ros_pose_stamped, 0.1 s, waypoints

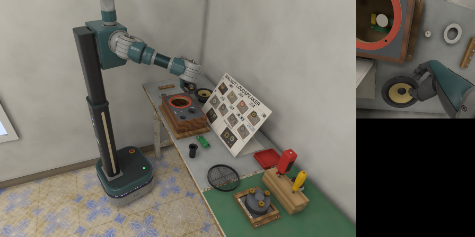R 495 -202 81, 62 -54 -57, -43 37 -82, 30, tips 15 24 125, 24 70 125, 6 69 125, -10 40 66, -22 39 60. Base. Camera -392 -1242 898, 47 63 -62, 82 -57 3
pose: {position: {x: 0.4952, y: -0.2020, z: 0.0815}, orientation: {x: -0.369, y: 0.805, z: -0.421, w: 0.194}}
gripper: {position: 0.0302}
thumb: {thumb_x: 0.0149, thumb_y: 0.0243, thumb_z: 0.1245}
index: {index_x: 0.0237, index_y: 0.0695, index_z: 0.1252}
middle: {middle_x: 0.0063, middle_y: 0.0693, middle_z: 0.1253}
ring: {ring_x: -0.0098, ring_y: 0.0405, ring_z: 0.0664}
little: {little_x: -0.0215, little_y: 0.0395, little_z: 0.0597}
base: {forward: 0.0000, left: 0.0000, turn_left: 0.000}

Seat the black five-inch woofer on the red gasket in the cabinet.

pose: {position: {x: 0.5045, y: -0.2094, z: 0.0628}, orientation: {x: -0.369, y: 0.806, z: -0.420, w: 0.194}}
gripper: {position: 0.0301}
thumb: {thumb_x: 0.0152, thumb_y: 0.0248, thumb_z: 0.1240}
index: {index_x: 0.0237, index_y: 0.0688, index_z: 0.1254}
middle: {middle_x: 0.0063, middle_y: 0.0696, middle_z: 0.1253}
ring: {ring_x: -0.0098, ring_y: 0.0405, ring_z: 0.0666}
little: {little_x: -0.0211, little_y: 0.0395, little_z: 0.0590}
base: {forward: -0.0006, left: 0.0001, turn_left: -0.001}
